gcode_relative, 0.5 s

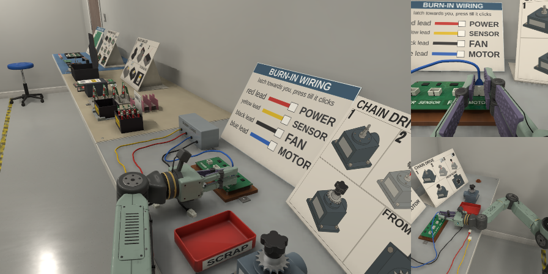R 838 186 907, 98 17 -7, 17 -98 1, 15. Camera 578 -444 1296, 28 88 -39, 95 -30 0

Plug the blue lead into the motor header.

G91 G1 X-0.3 Y-0.3 Z5.3 A0.1 B-0.3 C0.0 S0.2
